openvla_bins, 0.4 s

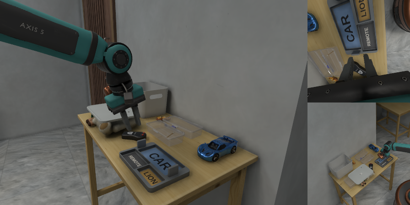R -68 71 620, 20 87 46, -81 41 -42, 26. Base. Camera 370, 1 -96 -28

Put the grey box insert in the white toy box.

158 158 113 109 119 157 60 128 128 128
